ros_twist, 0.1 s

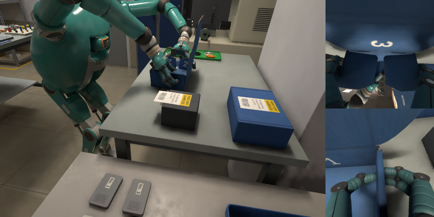R 613 -132 883, 64 5 -77, 9 -100 0, 11, tips 0 -14 128, 12 14 129, -12 14 129. L 551 72 881, 7 -84 -53, 100 8 0, 126, tips 0 90 136, 12 -89 137, -12 -89 137. Base. Camera 822 -882 1246, -28 79 -54, 93 35 3

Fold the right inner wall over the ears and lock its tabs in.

right_twist: {linear: {x: -0.009, y: 0.001, z: 0.008}, angular: {x: 0.00, y: 0.00, z: 0.00}}
right_gripper: {position: 0.000}
right_thumb: {thumb_x: 0.000, thumb_y: 0.000, thumb_z: 0.000}
right_index: {index_x: 0.000, index_y: 0.000, index_z: 0.000}
right_middle: {middle_x: 0.000, middle_y: 0.014, middle_z: 0.003}
left_twist: {linear: {x: 0.000, y: 0.000, z: 0.000}, angular: {x: 0.00, y: 0.00, z: 0.00}}
left_gripper: {position: 0.126}
left_thumb: {thumb_x: 0.000, thumb_y: 0.000, thumb_z: 0.000}
left_index: {index_x: 0.000, index_y: 0.000, index_z: 0.000}
left_middle: {middle_x: 0.000, middle_y: 0.000, middle_z: 0.000}
cmd_vel: {linear: {x: 0.000, y: 0.000}, angular: {z: 0.00}}
